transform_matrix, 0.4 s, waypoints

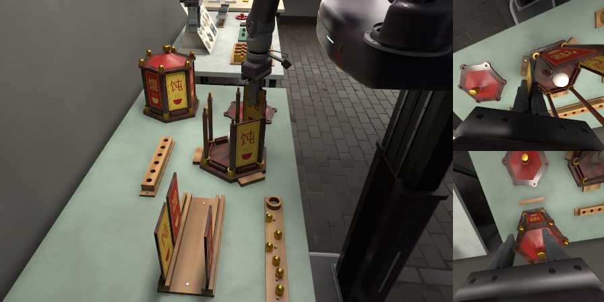R 497 -437 319, 1 0 -100, 3 100 0, 55. L 282 -182 177, 0 0 -100, 54 84 0, 9. Base. Camera 324 734 646, 4 -80 -59, -100 -6 1
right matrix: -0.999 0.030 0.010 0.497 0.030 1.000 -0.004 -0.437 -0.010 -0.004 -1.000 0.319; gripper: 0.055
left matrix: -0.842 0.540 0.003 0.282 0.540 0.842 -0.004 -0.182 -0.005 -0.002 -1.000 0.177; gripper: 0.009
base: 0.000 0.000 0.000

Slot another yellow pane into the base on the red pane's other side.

right matrix: -1.000 0.030 0.009 0.498 0.030 1.000 -0.004 -0.437 -0.009 -0.003 -1.000 0.318
left matrix: -0.837 0.547 0.001 0.289 0.547 0.837 -0.004 -0.174 -0.003 -0.002 -1.000 0.174; gripper: 0.006
